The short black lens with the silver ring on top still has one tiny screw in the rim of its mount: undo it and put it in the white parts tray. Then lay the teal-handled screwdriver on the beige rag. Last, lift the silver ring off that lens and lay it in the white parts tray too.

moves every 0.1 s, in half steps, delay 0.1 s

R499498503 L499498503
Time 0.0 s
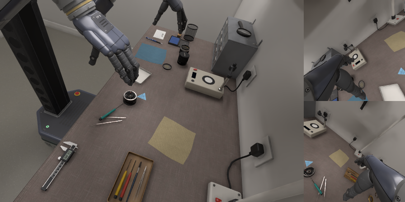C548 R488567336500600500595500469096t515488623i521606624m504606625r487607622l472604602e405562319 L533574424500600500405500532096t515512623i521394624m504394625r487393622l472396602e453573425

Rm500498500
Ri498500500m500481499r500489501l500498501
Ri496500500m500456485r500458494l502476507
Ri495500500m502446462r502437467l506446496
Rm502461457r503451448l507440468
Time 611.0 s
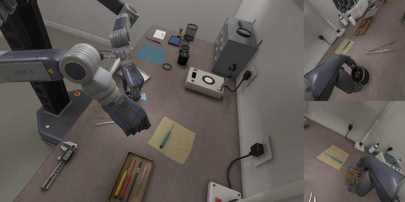C548 R505606319507599514588500453013t517528606i518567608m507544574r490541566l478539559e400573320 L499635376501600499441502581057t515490625i524417626m506419626r490460563l479461557e487592477

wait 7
L499498503
L499496503
hold
hold
L499496503
hold
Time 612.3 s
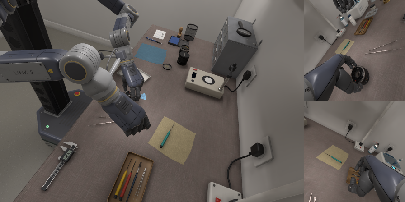C548 R505606319507599514588500453013t517528606i518567608m507544574r490541566l478539559e400573320 L499635376501600499441502581057t515490625i524417626m506419626r490460563l479461557e487592477

L499496503
L498496501t501498500i499502500m500502500r500499499
Lt501498500
L499498503t501497500i500502500
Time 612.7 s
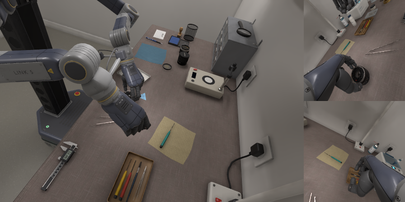C548 R505606319507599514588500453013t517528606i518567608m507544574r490541566l478539559e400573320 L499634376501600499441502581054t515488625i523418626m506420626r490459562l479461557e487592477

hold
Lm500502500
Li500502500
Lt500497500
hold
Lt500498500
Lt500499500i500501500m500501500
Lt500501500i500499500m500499500
Lt500503500i500497500m500497500
Lt500503500i500497500m500497500
hold
Lt500501500m500497500r500500501l500500501
L499500503r500500502l500500502
hold
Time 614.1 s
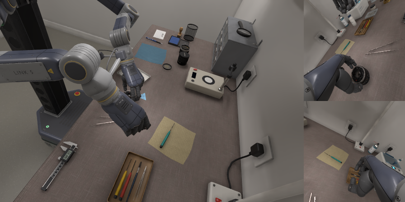C548 R505606319507599514588500453013t517528606i518567608m507544574r490541566l478539559e400573320 L499634376501600499441502581060t515491625i524416626m506416626r490459563l478461558e487592477

L499502503r500500502
hold
Ll501500501
Lr500501501
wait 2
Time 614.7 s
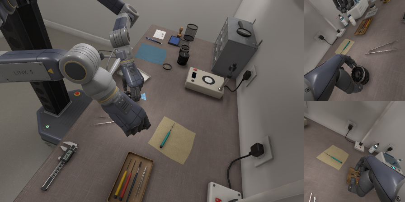C548 R505606319507599514588500453013t517528606i518567608m507544574r490541566l478539559e400573320 L499635376501600499441502581060t515491625i524416626m506416626r490460566l479461560e487592477

Lt500496500i500504500m500505500
hold
Lt500496500i500499500m500505500
Lt500500499i500500499m500501500
Lt500495499i499503499m500502499r500500499l500500499
Lt500490500i499505500m500505499r500500497l500500497
Lt500488499i499505500
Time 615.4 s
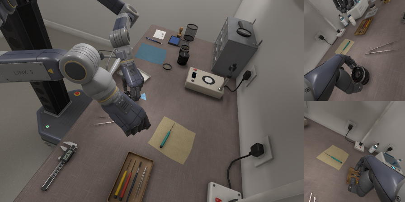C548 R505606319507599514588500453013t517528606i518567608m507544574r490541566l478539559e400573320 L499635376501600499441502581055t515489624i524418625m506420625r490460565l479461559e487592477

Lt500494500i500503500m500503499r500500497l501500497
Lr500500497
Ll500499498
Lt501493500i500505500m500505500r500499498
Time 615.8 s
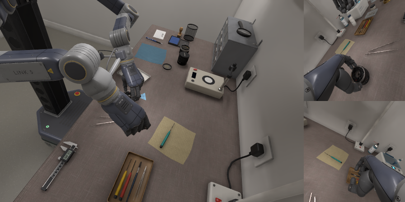C548 R505606319507599514588500453013t517528606i518567608m507544574r490541566l478539559e400573320 L499634376501600499441502581054t515488624i524418625m506421625r490460560l479460555e487592477

hold
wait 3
L499500503
L499498503
hold
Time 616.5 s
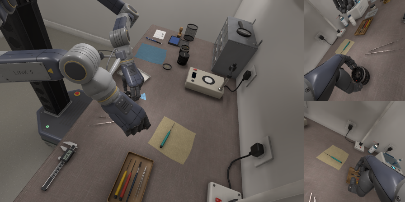C548 R505606319507599514588500453013t517528606i518567608m507544574r490541566l478539559e400573320 L499634376501600499441502581052t515488625i524420625m506422626r490459560l479460555e487592477

L499498503
hold
Lt500492499i499505499m500503499r500499500
hold
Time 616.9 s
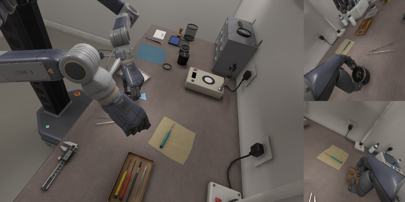C548 R505606319507599514588500453013t517528606i518567608m507544574r490541566l478539559e400573320 L499634376501600499441502581050t515487625i524420625m506423625r490459560l479460555e487592477

hold
Lt500497500i500502500m500502500
Lt500501500i500499500m500500501r500501500
Lt500503500i500498500m500498500
Lt500503500i500497500m500497500
L499500503t500504500i500496500m500496499
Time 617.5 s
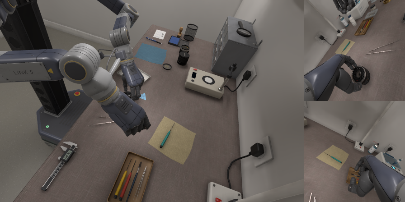C548 R505606319507599514588500453013t517528606i518567608m507544574r490541566l478539559e400573320 L499634376501600499441502581053t515488624i524419625m506421626r490459560l479460555e487592477

Lt500505500i500495500m500494500r500500501l500500501
Lt500503500i500497500r500500502l500501502
Lt500501500l500501504
L498498501r500500502l501501503
